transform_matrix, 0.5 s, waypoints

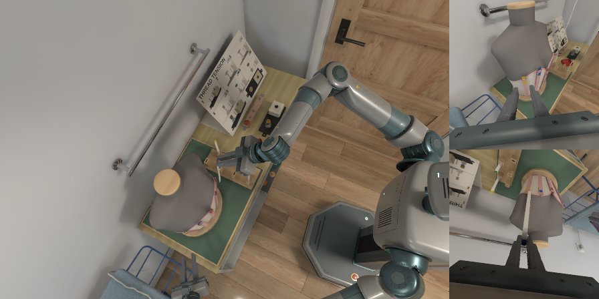R 752 59 571, 74 15 -65, -18 98 3, 14. L 780 428 367, 48 -64 -60, -78 -63 4, 30. Base. Camera 491 353 1571, 24 -32 -92, -93 -35 -13
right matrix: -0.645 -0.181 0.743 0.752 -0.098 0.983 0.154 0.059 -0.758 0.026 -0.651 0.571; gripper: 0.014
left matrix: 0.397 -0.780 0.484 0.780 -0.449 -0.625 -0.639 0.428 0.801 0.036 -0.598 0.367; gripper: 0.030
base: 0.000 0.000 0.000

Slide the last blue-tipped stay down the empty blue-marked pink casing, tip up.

right matrix: -0.635 -0.215 0.742 0.744 -0.120 0.976 0.180 0.115 -0.763 0.025 -0.646 0.580; gripper: 0.000
left matrix: 0.397 -0.780 0.484 0.781 -0.448 -0.625 -0.639 0.429 0.801 0.037 -0.598 0.366
